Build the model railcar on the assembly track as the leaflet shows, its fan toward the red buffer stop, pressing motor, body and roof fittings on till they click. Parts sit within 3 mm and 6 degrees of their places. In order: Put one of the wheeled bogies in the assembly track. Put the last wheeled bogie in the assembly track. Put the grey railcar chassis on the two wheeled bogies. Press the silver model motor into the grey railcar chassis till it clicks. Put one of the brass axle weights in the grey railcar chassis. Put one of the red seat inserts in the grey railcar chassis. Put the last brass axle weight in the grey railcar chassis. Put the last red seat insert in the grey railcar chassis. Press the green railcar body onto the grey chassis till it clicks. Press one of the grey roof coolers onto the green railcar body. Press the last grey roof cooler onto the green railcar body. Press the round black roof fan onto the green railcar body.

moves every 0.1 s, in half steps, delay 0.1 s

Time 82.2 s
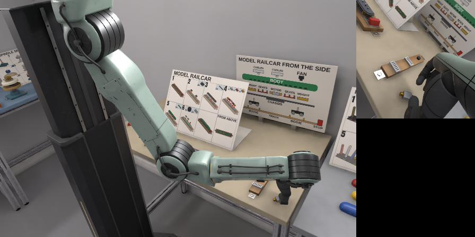C531 R562676403501600504515496599017t522531629i523581630m508553590r487549580e482629400

R500500500500468500500
R500502500499472502500
R500504500500480500500
R500506500500486500500
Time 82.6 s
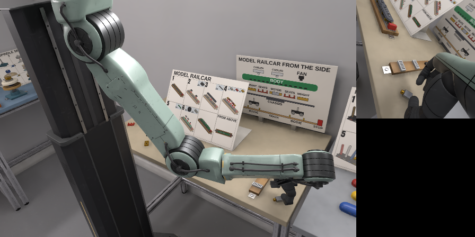C531 R562676403500600504493496600017t522531629i523581630m508553590r487549580e488625399

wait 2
R500500500
hold
R499502502
R498516506498498499500
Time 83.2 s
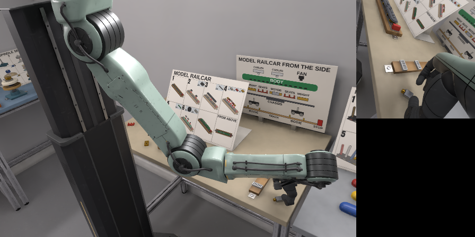C531 R562677403500600504490496599017t522531629i523581630m508553590r487549580e489625399

R497530510498496499500
R498534508
R499532504
R500524500500500500500
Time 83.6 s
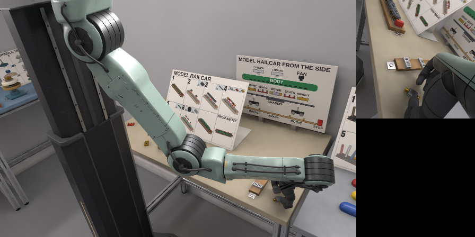C531 R561684405500600503488497599017t522531629i523581630m508553590r487549580e489625399

R500516500
R500508500
hold
hold
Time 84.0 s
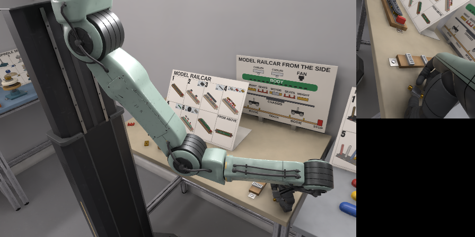C531 R561686404500600503488497599017t522531629i523581630m508553590r487549580e489625399

Rt500502500i500498500
R500500500500498500500t500505500i500495500
hold
R500500500500500500500i501495500
R500500500500502500500i501495500
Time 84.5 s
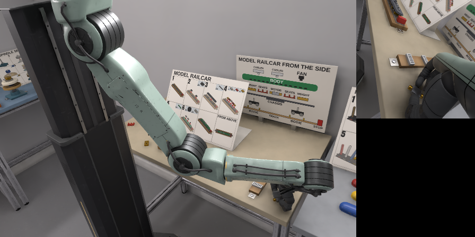C531 R561686404500600503488497599010t522535629i523576630m508552590r487549580e489625399

Rt500501500i501495500
Rt500502500i500495500
Rt500503500i500495500
Rt500499500i500499500
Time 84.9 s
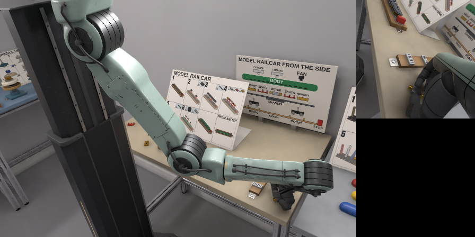C531 R561686404500600503488497599006t522537629i524571631m508552590r487549580e489625399

Rt500501499i500498499m500500499r500500499
Rt501504498i501497498m500500496r500500496
R500500500t501506497i501495497
R500494500m500500496r500500496
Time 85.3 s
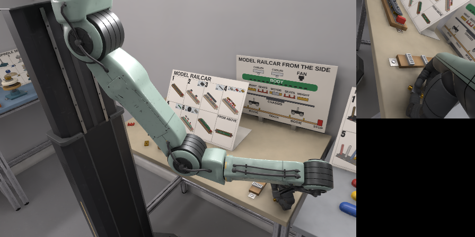C531 R561686404500600503488497599005t522538628i524570630m508553586r487549577e489625399

R500490500t500506498i501494498m500500496r500500497
R500484500m500500496r500500497
R500482500m500500496r500500497
R500488500m500500496r500501497
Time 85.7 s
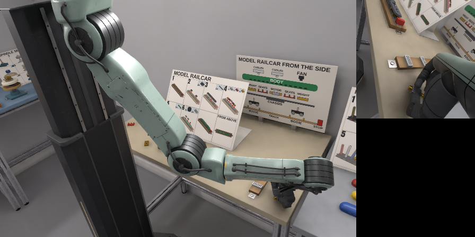C531 R561683404500600503488497599004t522538628i524570631m508553581r487549572e489625399

hold
R500500500m500500497r500501497
hold
R498498501m500501498r500501497
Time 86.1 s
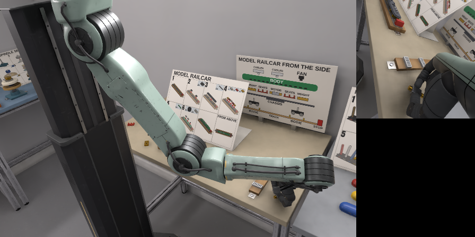C531 R561683404500600503488497599004t522538628i524570631m508553578r487550569e489625399

R488486513500504500500
R476474526500510500500
R461470543500518500500
R447470554501522498500
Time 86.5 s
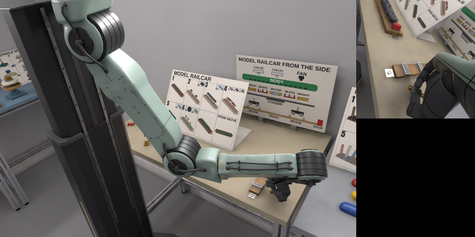C531 R557678410500600503496497600005t522538628i524570631m508554577r487551567e481630403

R441472562501524498500
R437474569502526501500
R434476573502528501500
R434476573502528501500
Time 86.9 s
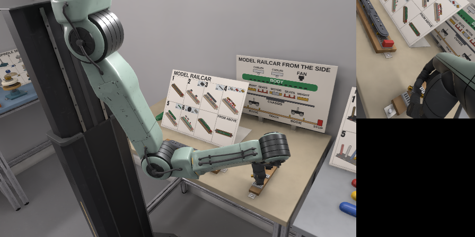C531 R543672425502600502516497599005t522538628i524570631m508554577r487551567e461637411

R434476573502528499500
R433478575501528498500
R432480576500528500500
R435482575502526501500
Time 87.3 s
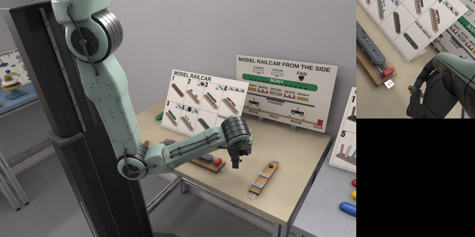C531 R528667441503600501537498593005t522538628i524570631m508554577r487551567e439640416

R439484576504524501500
R443488577502522501500
R443496575502518501500
R440506570504512501500
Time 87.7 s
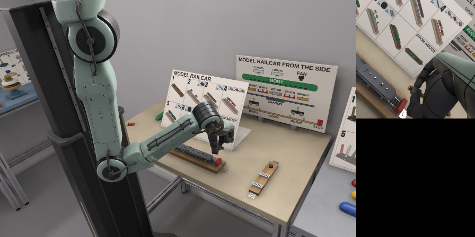C531 R515665458503600501552498585005t522538628i524570631m508554577r487551567e423638412

R435512561506510502500
R431516545504512501500
R430516534502512501500t502505499m500500499r500501500
R434516527502510501500
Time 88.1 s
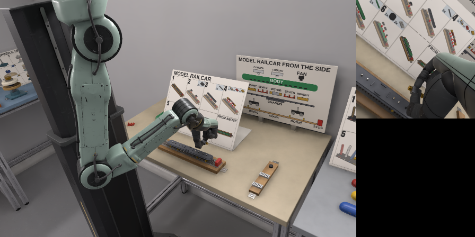C531 R500668469502600502560497580005t522538628i524570631m508554576r487551567e412635401

R440514522502510501500
R451516517502510501500
R465520513502506499500
R479518507501504498500
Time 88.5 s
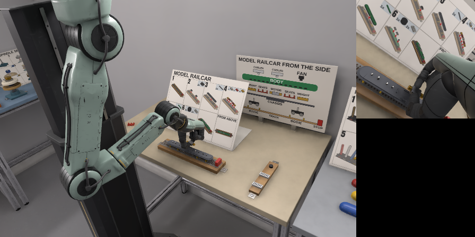C531 R489671473503600503565496576005t523538629i525570631m508554576r487552567e409631388

R491508504500502500500
hold
hold
hold
R501504498500496500500
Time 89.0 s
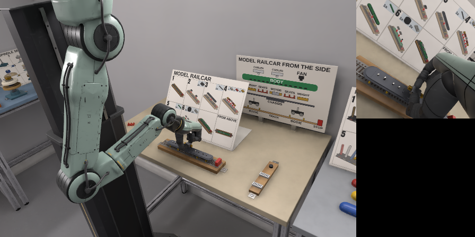C531 R488672473503600503566496575005t523538629i525570631m508554576r487552567e409631387

R501508496500492500500
R501512498
R500514500
R500512500
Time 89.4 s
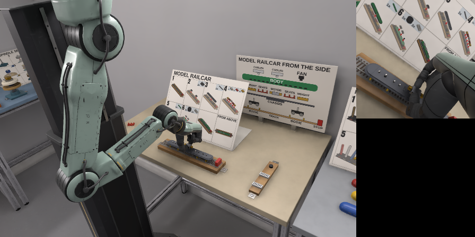C531 R488674473503600503563496578005t523538629i525570631m508554576r487552567e408631388

R500508500
hold
hold
hold
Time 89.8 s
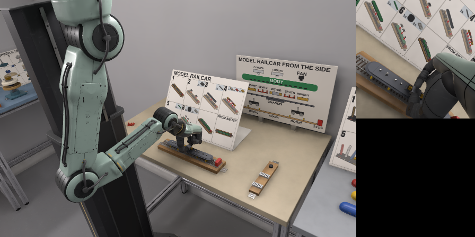C531 R488675473503600503563496578005t523538629i525570631m508554576r487552567e408630388

R500504500500498500500t500503499i500497499
R500502500t500501500i500499500
Rt500499500i500501500
hold
Rt500499500i500501500
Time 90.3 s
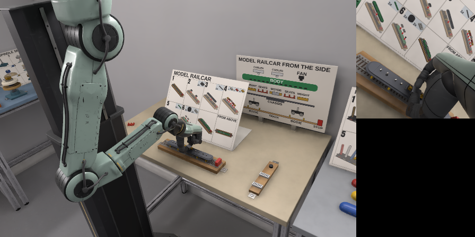C531 R488675473503600503562496578006t523537629i524571631m508554576r487552567e408630388

R500498500t500498500i500502500
R500490500t500495500i499505500
R500482500500502500500t500495500i499505500
Rt500499500i499505500m500499505r500498504
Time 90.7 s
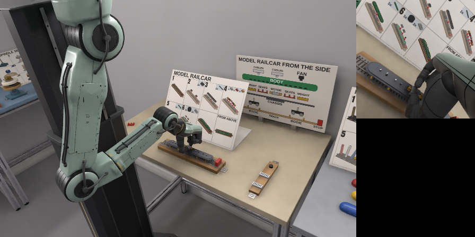C531 R488674473503600503562496578012t523533628i524574630m508554576r487552567e408631388

R500496500t500502500i500502500m500498508r500497507
Rt500503500m500499510r500497508
Rt500502500m500500508r500499507
Rm500501505r500500505
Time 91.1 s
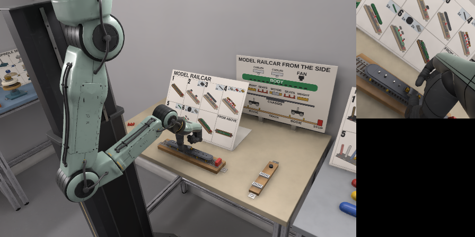C531 R488673473503600503563496578012t522534628i524577630m508552585r487548575e408631388

R500496500m500500503
R500494500r500500502
Rm500500501
hold
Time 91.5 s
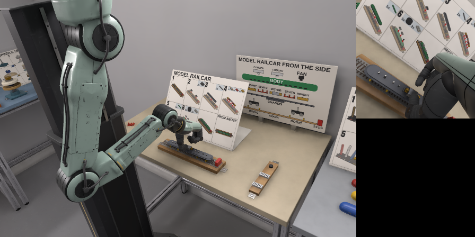C531 R488672473503600503563496578011t522535628i524577630m508552589r487548579e408631388

hold
Rt500503500i500497500
R500500500498500501500t500505500i500495500
hold
R501502502i501495500
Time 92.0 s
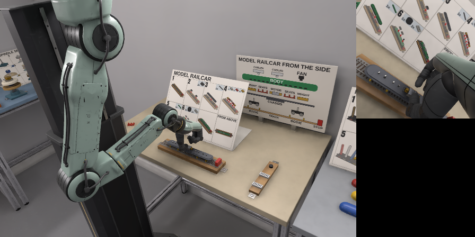C531 R488672473502600502563497578005t522539628i524573631m508552589r487548580e409631388

Ri501495500
R500504500t500501500
R500506500t500502500i500498500
R500508500t500504500
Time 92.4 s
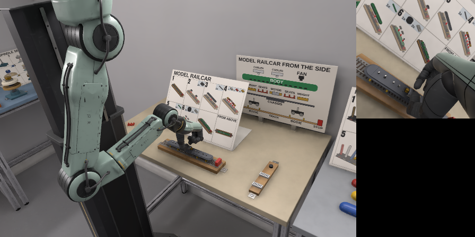C531 R488673473502600502563497578001t523541629i525569631m508552589r487548580e409631388

R500508500t499500500
R500508500499500502500t500501499i500497499m500500499r500500499
Rt500502499i500496498m500500497r500500497
Rm500500496r500500496
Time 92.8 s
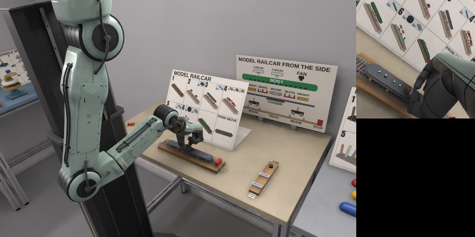C531 R488674473501600502563498578000t522542628i525568630m508552588r487548579e409631389

Rm500500496
Rm500500497r500501497
R499500498i500497499m500500498
R504484495t500497501i500502500m499500500r500501500
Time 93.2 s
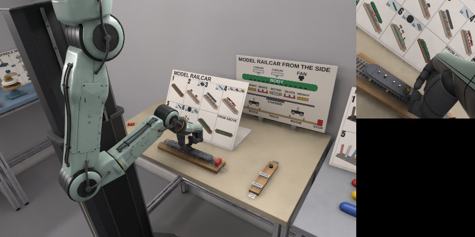C531 R488674473501600502563498578000t522544627i525566629m508552584r487549574e410631389

R513466491500504500500t500490503i498511501m500500503r500499503
R540462476500516500500t500487502i498516501m500500506r500499505
R567470461498526499500t500489502i498514501m500499504
R580480452498532499500t500493501i499507500m500500503
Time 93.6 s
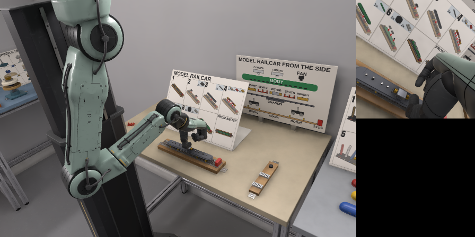C531 R499666467501600501573498568017t522531630i523582631m508552589r487548579e410633395

R584488447498534499500t500497499r500500501
R583492443498534499500
R581492442496534499500
R578492439496534499500
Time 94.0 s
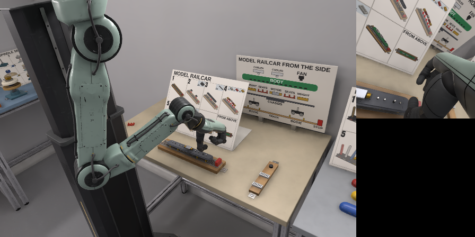C531 R515665456501600501587499550020t522529629i523583630m508552590r487548580e415636406

R571490435496534499500
R563486426496534499500
R554484420498534499500
R547486424498532499500
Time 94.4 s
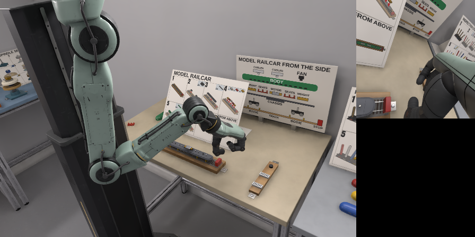C531 R529662440501600500596499527020t522529629i523583630m508552590r487548580e422638412

R539488434499526502500
R530494452499520502500
R522500467498514499500
R511502482
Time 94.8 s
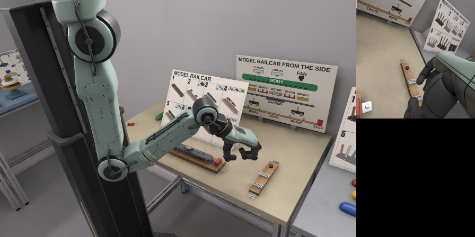C531 R536660429500600500599500511020t522529629i523583630m508552590r487548580e428639415

R502500494500502500500
hold
hold
hold
B499500502
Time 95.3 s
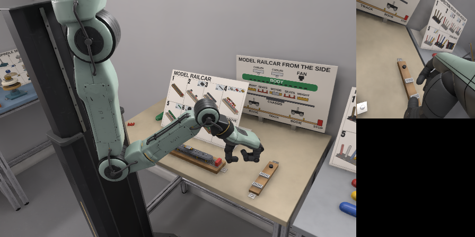C531 R536660428500600500599500510020t522529629i523583630m508552590r487548580e428639415

B497500507
B495500512
B493500517
B491500521
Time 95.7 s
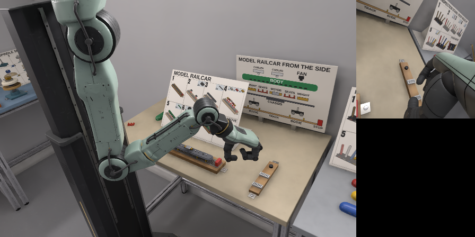C531 R535660432500600500599500513020t522529629i523583630m508552590r487548580e427639416

R499500502 B489500526
B487500530
B486500535
B484499539
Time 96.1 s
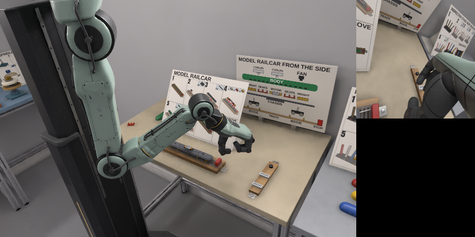C531 R530661444500600500598500521020t522529629i523583630m508552590r487548580e424639420

B482499543
B480499545
R499498502 B479499549
B478499553
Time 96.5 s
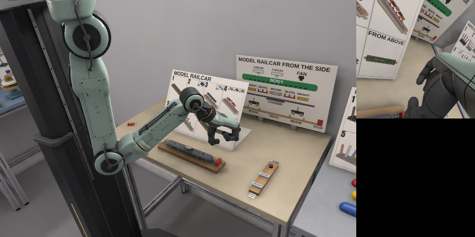C531 R520661463500600500594500534020t522529629i523583630m508552590r487548580e418639425

B476499556
B475499559
B474498562
B473498564
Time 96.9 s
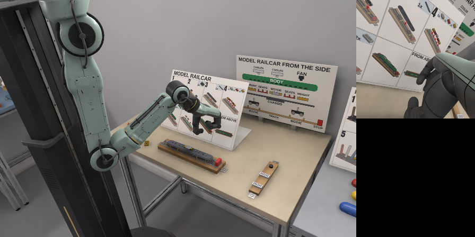C531 R504660486500600500587500550020t522529629i523583630m508552590r487548580e410639430

B472498563
B472498565
B471498567
B471498568
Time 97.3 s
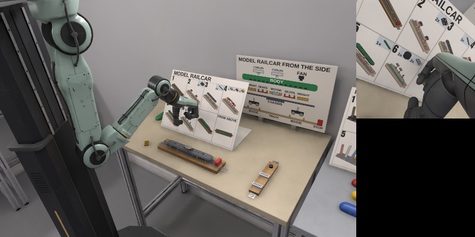C531 R480660508500600500575500567020t522529629i523583630m508552590r487548580e399639434

B471498569
B470498570
B470498570
B471498569
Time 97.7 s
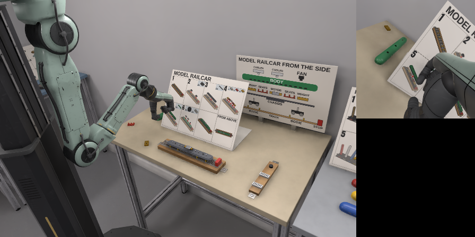C531 R451660525500600500559500581020t522529629i523583630m508552590r487548580e388639436

B471498568
B471498567
B472498566
B473498564
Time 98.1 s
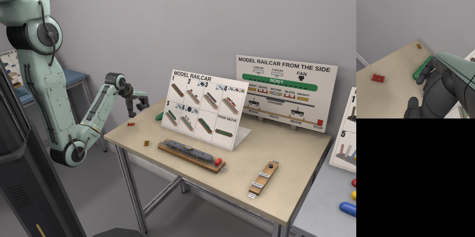C531 R419660536500600500540500592020t522529629i523583630m508552590r487548580e376639436

B473498562
B474498560
B476498557
B477498554
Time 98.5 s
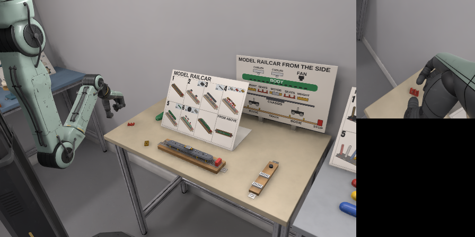C531 R388660539500600500522500598020t522529629i523583630m508552590r487548580e366639433

B478498551
B479498547
B481499543
B483499540
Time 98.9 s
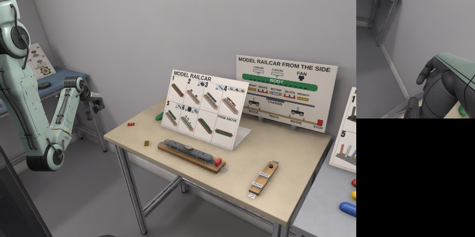C531 R364660538500600500506500600020t522529629i523583630m508552590r487548580e358639429

B485499537
B486499534
R502500501 B488499529
B490499524
